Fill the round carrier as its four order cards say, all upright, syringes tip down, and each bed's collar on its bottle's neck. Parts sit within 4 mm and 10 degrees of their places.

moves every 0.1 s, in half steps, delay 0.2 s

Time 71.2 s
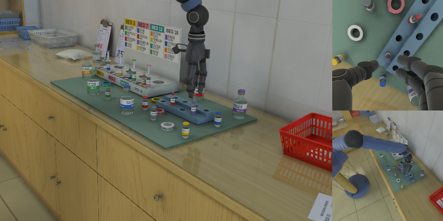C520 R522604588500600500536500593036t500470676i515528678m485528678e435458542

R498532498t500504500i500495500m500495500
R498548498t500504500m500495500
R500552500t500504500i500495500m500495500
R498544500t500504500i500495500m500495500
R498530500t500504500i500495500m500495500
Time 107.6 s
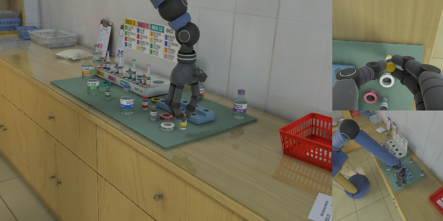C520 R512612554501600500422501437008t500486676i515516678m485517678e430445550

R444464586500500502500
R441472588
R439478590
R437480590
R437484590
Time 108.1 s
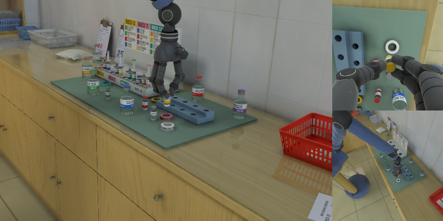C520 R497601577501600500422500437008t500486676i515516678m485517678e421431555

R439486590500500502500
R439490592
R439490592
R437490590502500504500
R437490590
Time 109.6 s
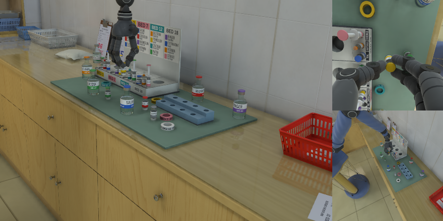C520 R451596654498600498423497436008t500486676i515516678m485517678e421426583

R475516601500500502500e526538581
R487522600e524544585
R503526588e522544575
R516526570e520542561
R521518541e517534538
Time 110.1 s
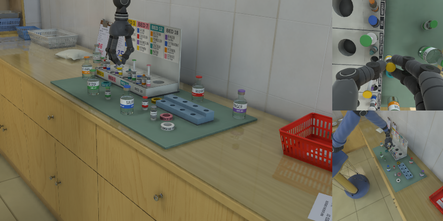C520 R444600682497600497423496437008t500486676i515516678m485517678e426434604

R520510517e514524516
R512502502e512516504
Re508510502
hold
hold
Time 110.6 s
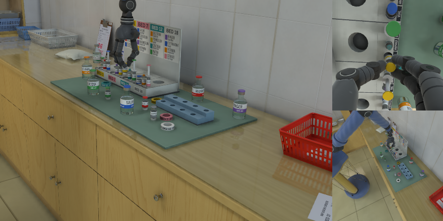C520 R449605690497600497423496437008t500486676i515516678m485517678e429440614

R502504502498502502500
R504512502496502504500
R502514500
R498514498
R498516498
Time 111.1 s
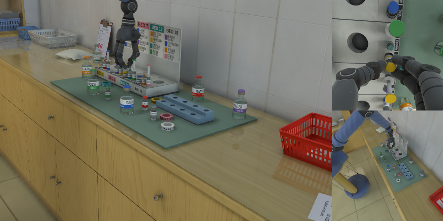C520 R450607691495600496422494437008t500486676i515516678m485517678e430442616

R498522498
R498522498
R498516498
R498506498
hold
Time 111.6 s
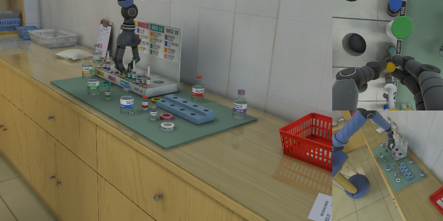C520 R450613691495600496422493437008t500486676i515516678m485517678e432445618

hold
hold
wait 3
R498496498500498500500t500504499i500496499m500496499
Rt500501500i500499500m500499500
R496498498500498500500t500499500i500502500m500502500
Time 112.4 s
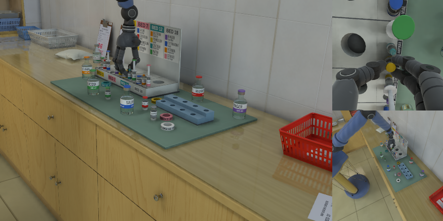C520 R450614690495600496422494437008t500486676i515516678m485517678e432446618

Rt500497500i500503500m500503500
R498498498t500496500i500504500m500504500
R498494498t500489500i500508500m500508500
R494482496t500485500i500511500m500512500
R488466492500498498500m500508500
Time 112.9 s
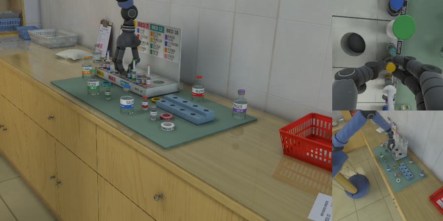C520 R450614690495600496423493436015t500483677i515520678m485520678e432446618

R479444477502490498500t500494500i500505500e481462477
R473430459504484498500e473448457
R476430437504478496500
R484442418504476496500
R499460404504474496500
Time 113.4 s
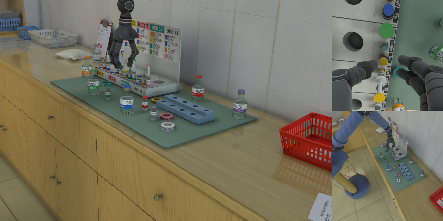C520 R447603686497600497428496431039t500469677i515530678m485530678e427437611

R513478396502472496500e480470427
R529494397500470498500e486480444
R541504399498470500500e497494448
R547514403498472500500e520522433
R551520409498472500500e524528437
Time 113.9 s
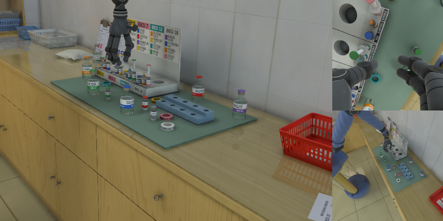C520 R448595660500600501448501415039t500469677i515530678m485530678e420425589

R555524412498472498500
R554528414498474498500
R554530416498476498500
R556532416498478498500
R554536418500482498500
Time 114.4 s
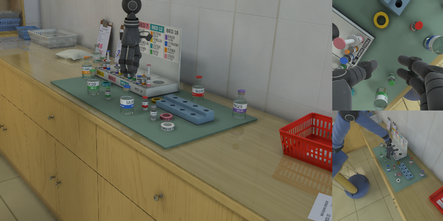C520 R462601636500600500472500404039t500469677i515530678m485530678e422428575

R548536423500484498500
R532528443500490498500
R515516466498494498500
R504506486
hold
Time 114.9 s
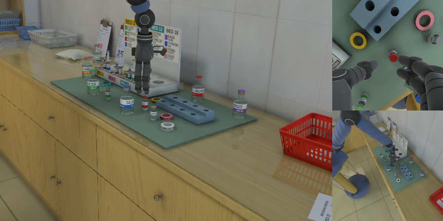C520 R476612615500600501488501401039t500469677i515530678m485530678e426433570

R498496498500500500500
R500496498
hold
hold
hold
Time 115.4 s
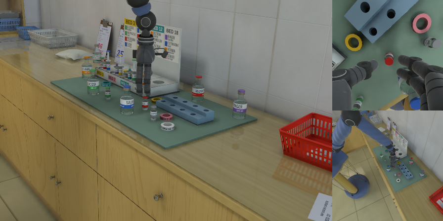C520 R477613614500600500490500401039t500469677i515530678m485530678e427434570

R496514498t500506500i500494500m500495500
R496530498
R498534498t500506500i500494500m500495500
R498524498t500506500i500494500m500495500
R496510498t500506500i500494500m500495500
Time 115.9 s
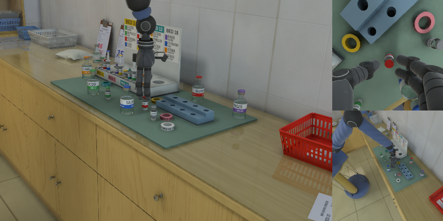C520 R477617614500600500490500401030t500474677i515525678m485526678e429437571

R496500498t500506500i500494500m500495500
Rt500506500i500494500m500495500
Rt500506500i500494500m500495500
Rt500506500i500494500m500495500
Rt500501499i500499499m500495500
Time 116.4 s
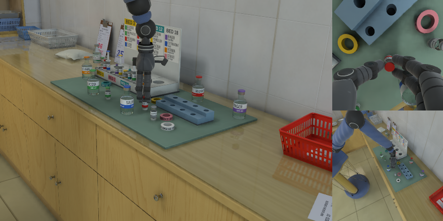C520 R477620613500600500490500401013t500483677i515517678m485519678e431439571

Rt500503498i500497498m500499499
Rt500507497i500495498m500497498
Rt500509497i500494498m500496498
hold
R496484502500502500500i500494498
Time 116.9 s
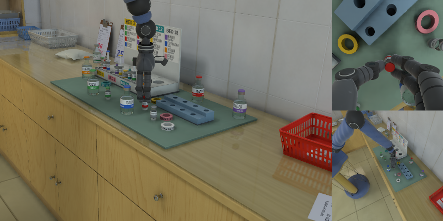C520 R477620613500600500490500401009t500485677i515515678m485517678e431439571

R494472506
R487458518500504500500m500495498
R479450529500508500500e484478508
R471450541500510500500e484478512
R463458549500512500500
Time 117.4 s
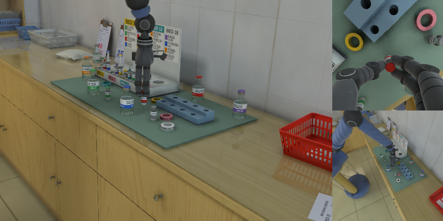C520 R475614616500600500487500401008t500485677i515515678m485517678e428436571

R456464557500512500500
R450468563502514500500
R446472568502516502500
R444474570500516502500
R442478574500516502500t500508497i500492498m500494498
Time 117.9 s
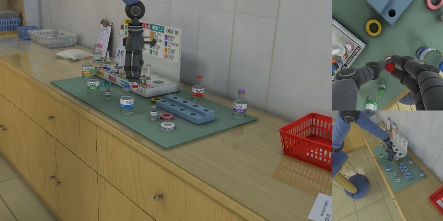C520 R464604632501600500475500403008t500485677i515515678m485517678e423430573

R440478578500518502500t500509496i500492497m500493497e509506534
R438482578500518502500e509508540
R440484580500518502500i500492497m500493498e511512542
R440486580500518502500
R442486580500518502500
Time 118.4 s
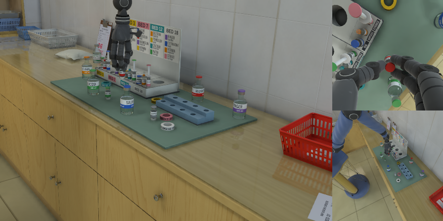C520 R449599653499600499459499409008t500486676i515515678m485517677e423429582

R444488582500518502500
R446490582500518502500
R450494581502518502500e510518562
R454498581502518502500
R462500579500518500500
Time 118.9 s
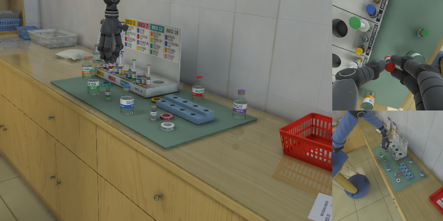C520 R434596676498600498444497417008t500486676i515514678m485517678e426432596

R470504575500518500500
R480508573500518502500
R488512570502516502500
R498516562502514500500
R508518554500514500500e502528556
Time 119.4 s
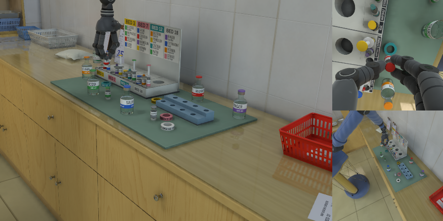C520 R427598696498600497432496427008t500486676i515514678m485517678e426436615

R517518544500512500500e503528548
R519516535502508500500e507528534
R517510521502506500500
R512504508502504500500
R506500500
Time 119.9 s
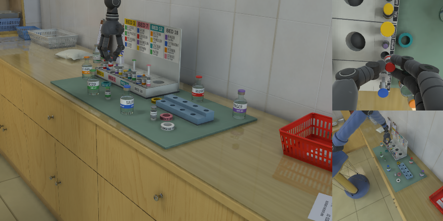C520 R430604711497600497423496436008t500486676i515514678m485517678e426443628

hold
hold
hold
R500504502496500500500
R500510502494500500500
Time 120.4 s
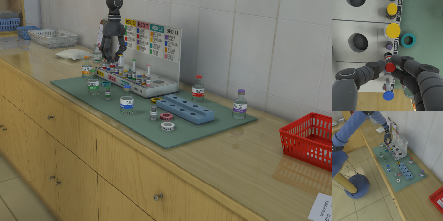C520 R432605711497600498422496437008t500486676i515514678m485517678e427444629

R498514502496500500500
R500512498
R500516496
R498522496
R496522498
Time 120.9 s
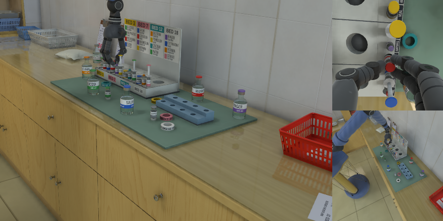C520 R432609712497600495422494437008t500486676i515514678m485517678e427446633

R498516500
R498506500
hold
hold
hold
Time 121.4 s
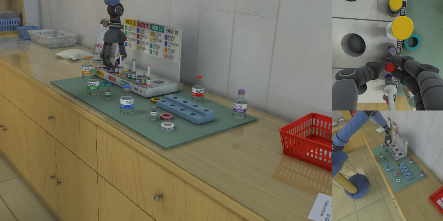C520 R432613712497600494422494437008t500486676i515515678m485517678e428449635

R498498498t500504499i500496499m500496499
R498498498500502500500t500500501i500499500m500499500
Rt500499500i500502500m500502500
Rt500498500i500503500m500503500
Rt500496499i500504500m500504500
R496494498t500490500i500509500m500508500
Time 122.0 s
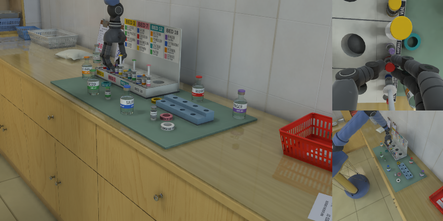C520 R432613712496600495422494438010t500484677i515515678m485518678e428449635

R492482496t500486500i500513500m500512500
R488464492m500508500
R477438477502506498500
R467420459504510496500
R470428437506514496500e490450424
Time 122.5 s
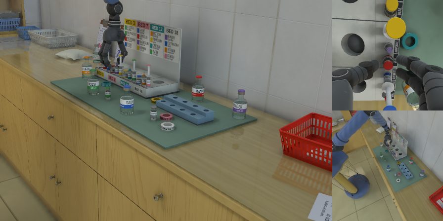C520 R431610711496600495422494438036t500471677i515528678m485529678e427447633

R478446423506516496500e490456420
R493464412504520496500e505476412
R509480400500524498500e517494404
R523496395498526500500e521506405
R533508393498528502500e519512410
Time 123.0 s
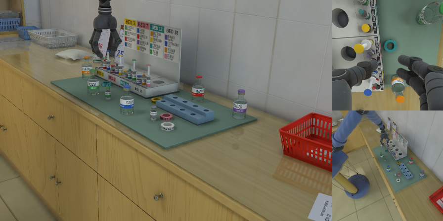C520 R425595697500600500415500447039t500469677i515530678m485530678e426435609

R539516397498530502500e514512418
R541520399498530500500e512514426
R537528399498530498500e510514432
R531536399498528498500e510516440
R517546406498524500500e511520452
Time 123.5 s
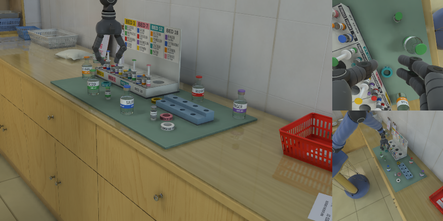C520 R434597666499600501403500474039t500469677i515530678m485530678e429436583

R498554416498520500500e515524464
R490548436498516498500e515524480
R485534464500510498500e512520494
R486516484e510514500
R492504494
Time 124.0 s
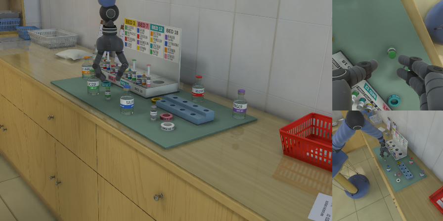C520 R437610643500600500400500495039t500469677i515530678m485530678e431441570

hold
hold
R498498498t500501500i500498500m500499500
R498512498t500505500i500494500m500495500
R498528500
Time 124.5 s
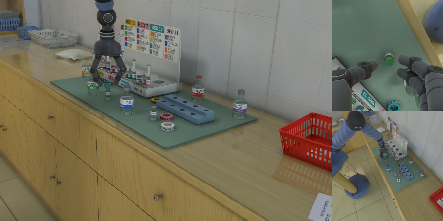C520 R436613641500600500400500497039t500469677i515530678m485530678e432442570

R498530500t500505500i500494500m500495500
R498522500t500505500i500494500m500495500
R498508498t500505500i500494500m500495500
Rt500505500i500494500m500495500
Rt500505500i500494500m500495500
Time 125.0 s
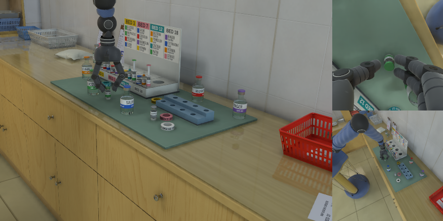C520 R436619641500600500400500497026t500475677i515523678m485524678e436447571

Rt500505500i500494500m500495500
R498498500t500505500i500494500m500495500
Rt500505500i500494500m500495500
Rt500501499i500498499m500499499
Rt500505498i500496498m500497499
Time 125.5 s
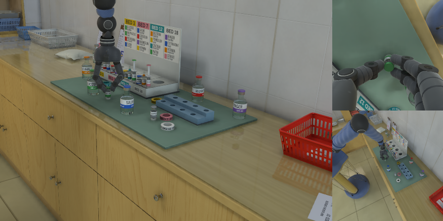C520 R436620641500600500400500497010t500483677i515514679m485517678e436447571

Rt500508496i500494496m500494497
R498496500t500510496i500492497m500493498
R500484502m500493497
R502470508
R503452524m500493497
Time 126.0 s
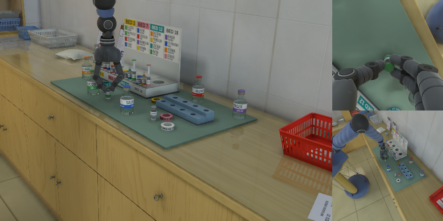C520 R436620641500600500400500497008t500484676i515513678m485516678e436447571

R503440542
R496438562e491482526
R488440578e495488540
R477446589500500502500e501496548
R467452591e502502556
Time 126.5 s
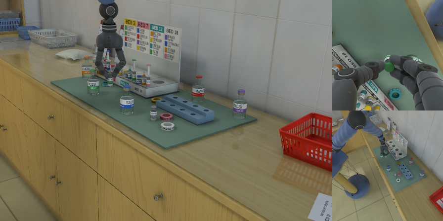C520 R437606652500600500400500497007t500484676i515512678m485516678e432441573

R459460591500500502500e504504562
R453466593e502504568
R451470595e500504574
R449474595502500502500e496502578
R449480595502500504500e492500582
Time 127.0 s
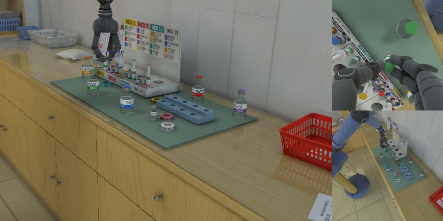C520 R427595678499600499400499497007t500484676i515512678m485516678e432439590

R449484595
R453488597
R457494599502500502500
R463504599
R473512595502500502500e504544580
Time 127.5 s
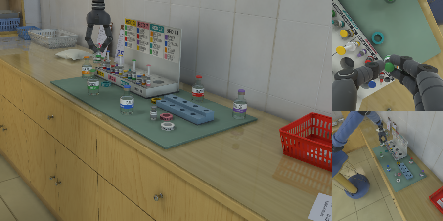C520 R415591705498600499400498497007t500484676i515512678m485516678e427438615

R488522586e512554568
R502532574502500502500e502546566
R512536556e498538558
R517538538502500502500e503536544
R516532514
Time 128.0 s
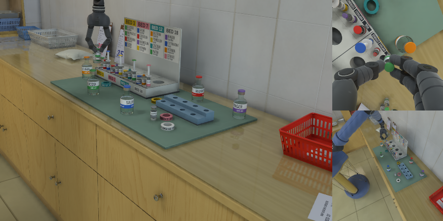C520 R411598729496600499400496497007t500484676i515512678m485516678e424446638

R512522498
R506508494
R500500496
hold
hold
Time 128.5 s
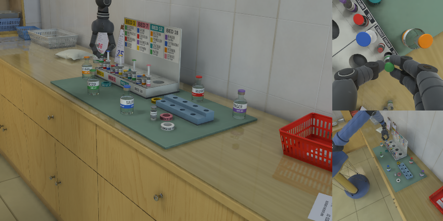C520 R415605733495600499400495497007t500484676i515512678m485516678e425451643

R496502498502500496500
R496508496500500494500
R496512496
R498514498
R498518498
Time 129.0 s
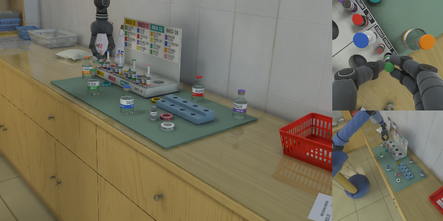C520 R414606732497600500400497497007t500484676i515512678m485516678e425451644

R498522500
R498520500
R498516498
hold
R498500498
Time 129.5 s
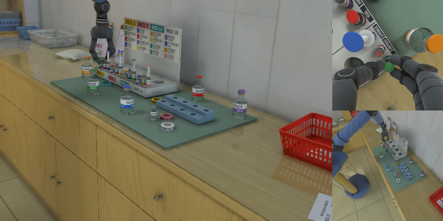C520 R415613732498600499400498497007t500484676i515512678m485516678e425454647

hold
Rt500506498i500495498m500495499
Rt500505499i500496499m500496499
Rt500502500i500499500m500499500
R498498498500502500500t500499500i500501500m500501500
Rt500498500i500502500m500502500
Rt500497499i500503499m500503499
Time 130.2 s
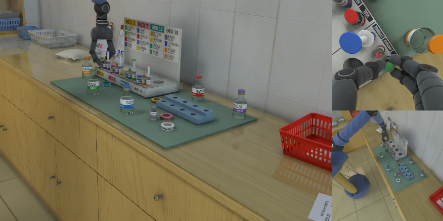C520 R415613732498600499400498498009t500484677i515513679m485516678e425455648

Rt500496500i500505500m500504500
R496496498t500488500i500516500m500513500
R496492500t500481500i500522500m500520500
R496488502t500475500i500526500m500525500
R492482504i500519500m500517500
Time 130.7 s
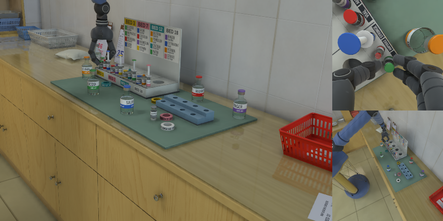C520 R414614732498600499400498498022t500477677i515520678m485522678e426455648

R488472506500500498500
R480456503502502496500e508502488
R470444499502504496500e515502478
R466446487500506498500
R463452477500508500500
